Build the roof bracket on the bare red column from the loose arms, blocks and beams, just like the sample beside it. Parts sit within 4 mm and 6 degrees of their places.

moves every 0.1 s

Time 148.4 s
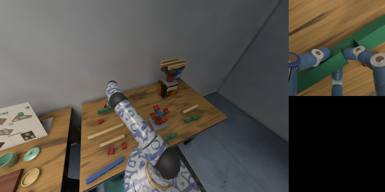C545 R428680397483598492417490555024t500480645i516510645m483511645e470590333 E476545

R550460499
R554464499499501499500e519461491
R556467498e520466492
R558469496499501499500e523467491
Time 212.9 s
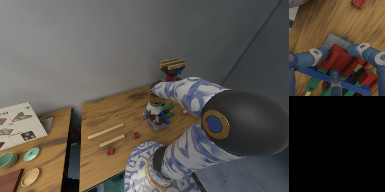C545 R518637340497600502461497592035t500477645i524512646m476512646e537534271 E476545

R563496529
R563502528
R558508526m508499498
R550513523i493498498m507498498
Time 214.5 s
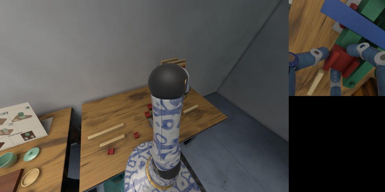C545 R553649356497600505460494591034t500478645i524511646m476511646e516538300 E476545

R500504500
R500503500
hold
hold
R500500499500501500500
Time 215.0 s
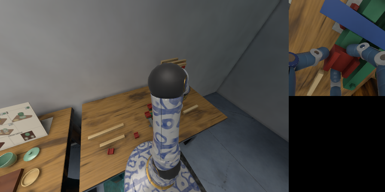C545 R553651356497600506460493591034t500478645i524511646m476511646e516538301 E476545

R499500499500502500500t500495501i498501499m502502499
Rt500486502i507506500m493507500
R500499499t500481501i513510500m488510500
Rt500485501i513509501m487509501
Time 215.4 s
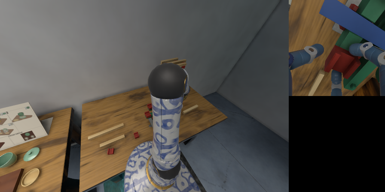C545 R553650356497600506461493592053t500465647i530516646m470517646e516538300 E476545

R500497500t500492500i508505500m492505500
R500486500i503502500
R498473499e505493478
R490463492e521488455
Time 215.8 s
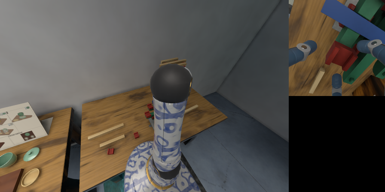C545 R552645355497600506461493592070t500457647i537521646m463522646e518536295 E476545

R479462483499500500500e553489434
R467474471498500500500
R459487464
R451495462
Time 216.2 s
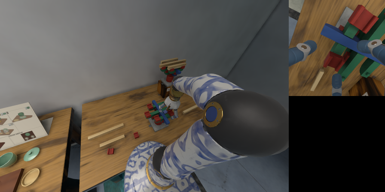C545 R539633345498600505461494592070t500457647i537521646m463522646e541535268 E476545

R447499463
R444502469498500500500
R441504478
R437506490498501501500
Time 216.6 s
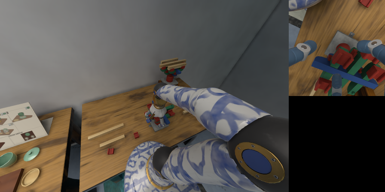C545 R517634332500600505462496592070t500457647i537521646m463522646e545537261 E476545

R438510499498501501500
R445523505498500501500
R454538508498500501500
R467550506
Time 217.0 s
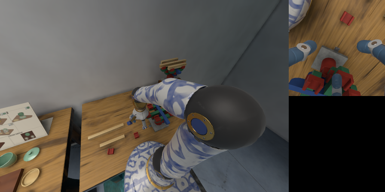C545 R494643333501600502463499593070t500457647i537521646m463522646e528533275 E476545

R477557504
R486561502500500501500
R491562502499500501500
R496558501
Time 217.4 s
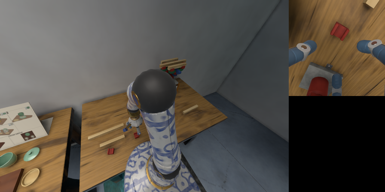C545 R486668334501600500463500593070t500457647i537521646m463522646e505538293 E476545

R499552500
R500539499
R500528499
R500515500
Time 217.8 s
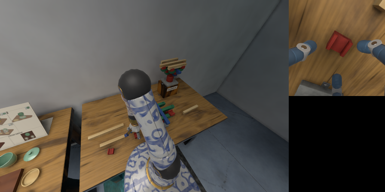C545 R486686334500600500463500593070t500457647i537521646m463522646e495547308 E476545

R500505500500501500500
hold
R500500499500500500500
R500501500t500503500i498499500m502499500
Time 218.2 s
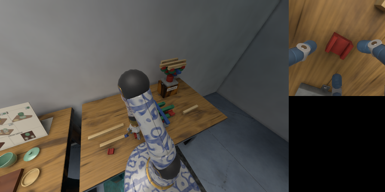C545 R486687334500600500463500593070t500457647i537521646m463522646e494547310 E476545

R499509501t500508500i493496500m507496500
R497519501t500512500i490494500m510494500
R497524501t500512500i490494500m510494500
R499523500t500511500i490494500m510494500
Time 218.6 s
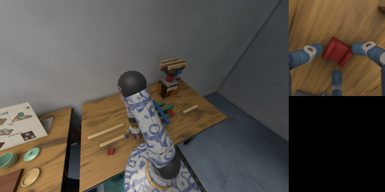C545 R485694334500600500463500593049t500469647i528516647m471517647e492552316 E476545

R500514500t500503499i496498499m504498499
R500505500t500506498i492496497m508496497
R500500500
hold
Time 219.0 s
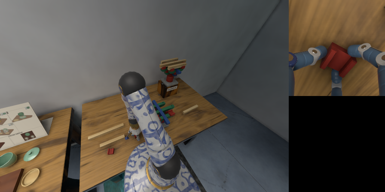C545 R485698335500600500463500593038t500475646i524513646m476514646e491555320 E476545

hold
hold
R500487500
R500471500
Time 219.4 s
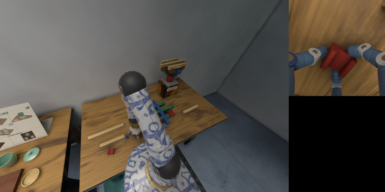C545 R485694334500600500463500593038t500475646i524513646m476514646e492554318 E476545

R500455500
R501445501
R503439502
R505437504
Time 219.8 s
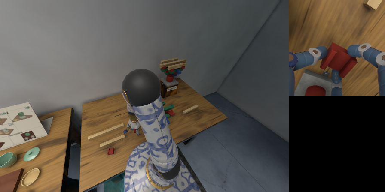C545 R486671335499600500463499593038t500475646i524513646m476514646e500540298 E476545

R507437507499499500500
R511438510
R517441516500499499500
R523447522
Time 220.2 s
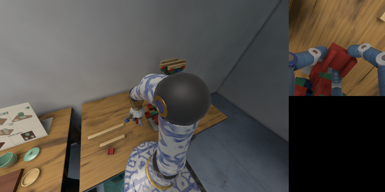C545 R491645340499600501462499592038t500475646i524513646m476514646e519534283 E476545

R533459530
R541474536499499499500
R546487541
R547496543
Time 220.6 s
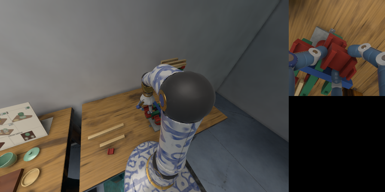C545 R508635356498600499461500592038t500475646i524513646m476514646e521534284 E476545

R549500544500499499500
R550501544e479511539
R550502544
R548505543501499498500
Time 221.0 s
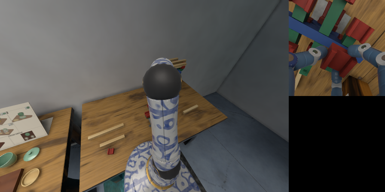C545 R528635374499600499460501591038t500475646i524513646m476514646e513538300 E476545

R543512538
R535518531
R522522518
R509522507i493498498m507498498
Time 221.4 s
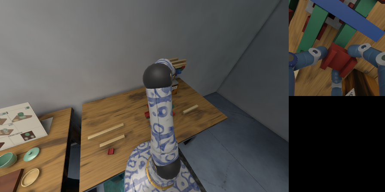C545 R540643384499600499459501591038t500475646i524513646m476514646e513546316 E476545

R502515501
hold
hold
hold
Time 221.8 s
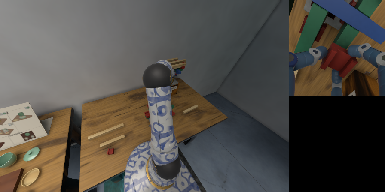C545 R541646385500600500459500591038t500475646i524514646m476514646e513547318 E476545

R499503500501499500500
R498506499502499500500
R499507499
R500507499
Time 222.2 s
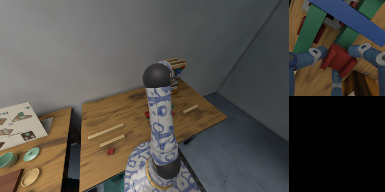C545 R540648385500600501458499591038t500475646i524514646m476514646e513547318 E476545

R500506500
R500505500
R500504500m507498498
R500503500
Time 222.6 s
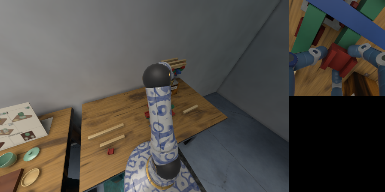C545 R540650385500600501458499591038t500475646i524514646m476514646e513547319 E476545

R500502500
Ri492498498
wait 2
Rt500501500i496499499m504499499
R500499499t500499500i500499500m501500500
Ri501500500m499500500
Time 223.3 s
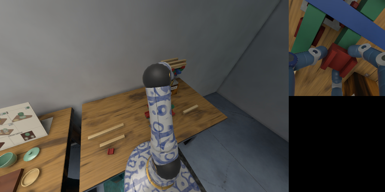C545 R540650384500600501458499591039t500475646i524514646m475514646e513547319 E476545

Rt500498500i501501500m499501500
R500499500t500498500i502502500m498501500
R500496500t500497500i502502500m498502500
R500485500t500490500i507504500m493505500
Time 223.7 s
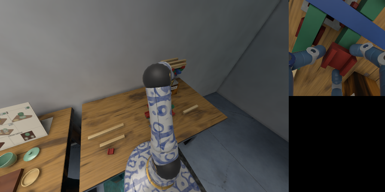C545 R540649384500600501458499591045t500471646i527516646m473516646e513547318 E476545

R498473499t500486500i511506500m489507500
R490463492t500488500i509505500m491505500
R479459483500499500500
R466467472
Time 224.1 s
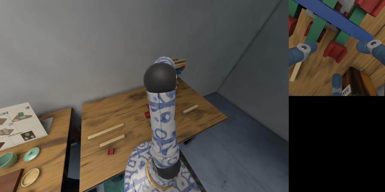C545 R534634379500600502458498591069t500458646i536521646m463521646e513541308 E476545

R455479465499498500500t500499501
R450489462499497500500
R449495460
R449502460499498501500
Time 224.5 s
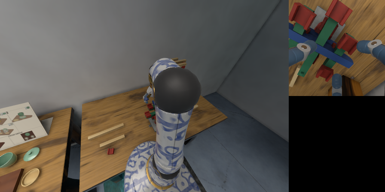C545 R514629363500600502455498589070t500457647i537521646m463522646e518535289 E476545

R449509460498497501500
R450517461498497500500
R451523461499497500500
R453527462499497501500
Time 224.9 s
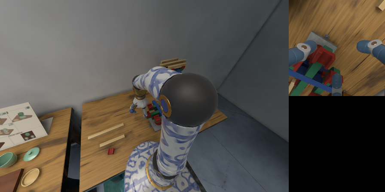C545 R496636349501600501452499588070t500457647i537521646m463522646e521534282 E476545

R454530464499497501500
R455533465499497501500
R456535465499497501500
R458537466499497501500
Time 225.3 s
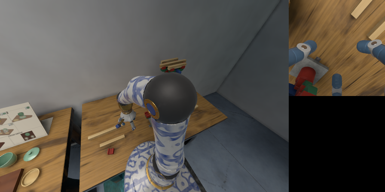C545 R477649334501600501448500586070t500457647i537521646m463522646e514534283 E476545

R459538467e462507507
R459539467500498501500
R459539467500497501500
R459539467500497502500
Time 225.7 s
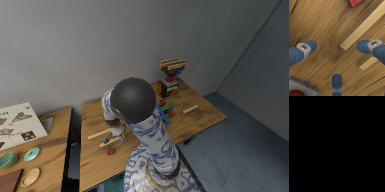C545 R460666320501600501445500584070t500457647i537521646m463522646e496539286 E476545

R460539468499498502500
R464537471499498501500
R468534475500498501500
R477529481
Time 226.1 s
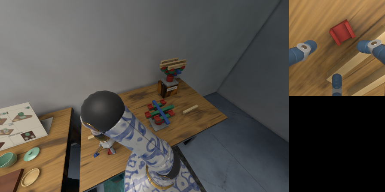C545 R443683307501600500443500582070t500457647i537521646m463522646e478548286 E476545

R487522489
R494513495
hold
hold
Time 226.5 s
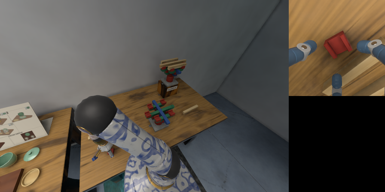C545 R441687304500600500443500582070t500457647i537521646m463522646e472552286 E476545

hold
R499510499t500503500i498499501m502499501
R497520498t500509500i493496501m507496501
R497525499t500512500i490494500m510494500
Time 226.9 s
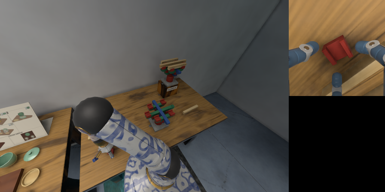C545 R440693304500600500443500582060t500463647i533519647m467519647e470555287 E476545

R499523500t500513500i489494500m511494500
R501514500t500505500m508495500
R501505500t500504498i494497498m505497498
Rt500507498i492495497m508495497
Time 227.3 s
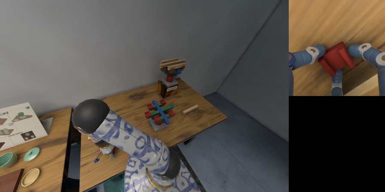C545 R440698304500600500443500582041t500471646i524514646m476514646e465559290 E476545

R500500500i493496498m506496498
Ri496497499
Rm504495498
Rt500504498i499499499m504495498
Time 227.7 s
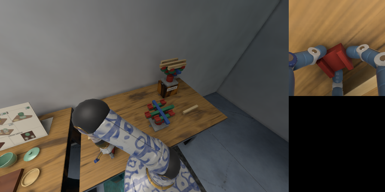C545 R440698304500600500443500582037t500473646i521513646m477515646e465559290 E476545

Rt500503499i500499500m503495499
R500497500m502495499
R500485500t500504499
R503471502
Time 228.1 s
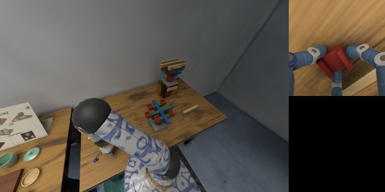C545 R440695304500600500443500582038t500473646i522512646m476514646e467557289 E476545

R512458511500504500500
R522451521500509500500
R532450530499512499500t500505498i498499499m504495498
R537454534499514499500t500506498i497498499m506494498
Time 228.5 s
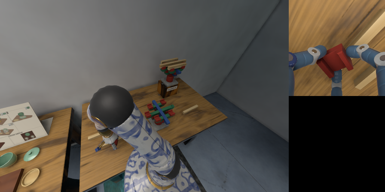C545 R450674314499600500454500589037t500474646i522512645m476514646e484544287 E476545

R539457537500516499500
R540459538500516499500
R541460538500516498500
R542459539500517498500
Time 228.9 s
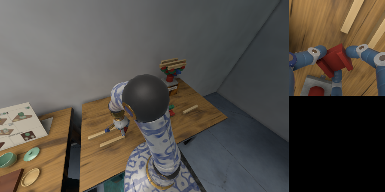C545 R467656329499600499475500597037t500473646i521512645m476514647e503537286 E476545

R543461539500518498500
R545464538500518498500
R548467538500518499500
R551471538500518499500i498500500m506493497
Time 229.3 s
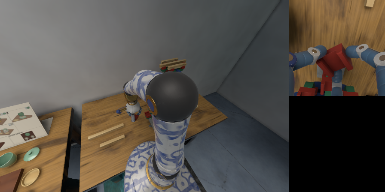C545 R483643343499600499498501600037t500473646i521512645m476514647e515534284 E476545

R554476537500518498500
R557481535500518498500
R560488532500517498500
R562494531500517499500e491505518
